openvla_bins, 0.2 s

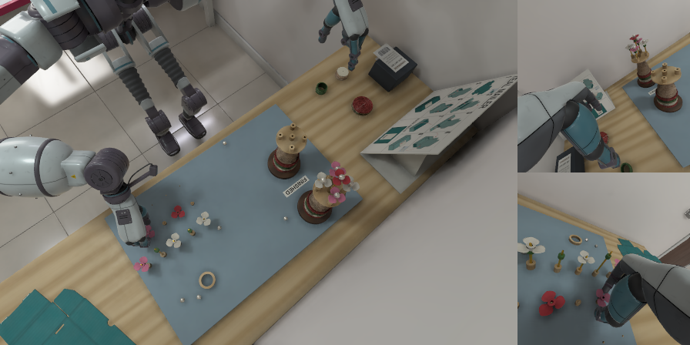R -335 174 884, -4 35 94, 14 93 -34, 19, tips 21 31 153, 23 85 155, 8 54 87. L 222 -342 834, -4 34 94, -62 -75 25, 68, tips 22 2 154, 21 -118 155, 9 -54 92. Base. Camera 949, 4 -34 -94

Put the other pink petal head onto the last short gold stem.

138 111 109 128 127 126 8 128 128 128 128 128 128 128 128 128 128 128 128 128 128 128 146 128 128 128 128 128 128 128 128 128 128 128 128
